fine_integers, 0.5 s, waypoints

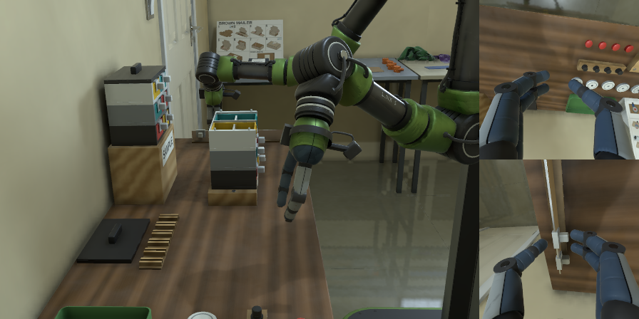R 621 -426 55, 0 -14 -99, 0 99 -14, 35, tips 0 -27 146, 12 25 147, -12 25 147. L 411 423 175, 24 0 -97, -2 100 -1, 29, tips 0 23 145, 12 -23 146, -12 -23 147. Base. Camera 440 1188 542, 6 -94 -35, -100 -6 -3
62127,-42558,5503,12,31330,-2247,3521,0,-2686,14555,1151,2544,14671,-1152,2547,14654,41062,42259,17525,-274,28949,-57,2883,0,2328,14527,1152,-2274,14614,-1152,-2257,14668,0,0,0

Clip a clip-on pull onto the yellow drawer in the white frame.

62126,-42556,4314,0,31321,-2240,3550,0,-2722,14565,1151,2559,14627,-1152,2579,14662,41073,42261,17528,-274,28948,-57,2875,0,2389,14533,1151,-2283,14609,-1151,-2284,14658,0,-13,-1
